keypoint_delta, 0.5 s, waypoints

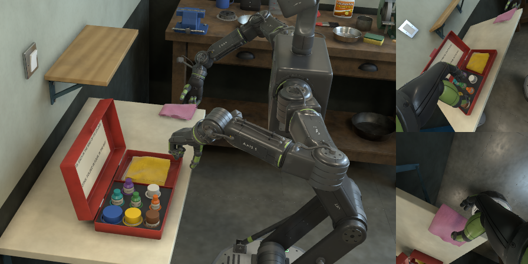R -14 1133 2002, -38 26 -89, 1 96 28, 71, tips 15 5 124, 24 92 126, 7 89 126, -10 40 66, -21 39 60. L 8 910 1295, -7 100 6, 71 9 -70, 40, tips 15 -19 124, 23 -74 125, 6 -75 125, -10 -40 66, -21 -39 60. Base. Camera 1965, 3 53 85, 100 -5 0

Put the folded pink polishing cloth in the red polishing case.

R506504500493494508494469487t500508500i500493500m500492500r500499499l501500500 L500500500503501497497500503t500500500i500501500m500500501r500500500l500500500 B500500500
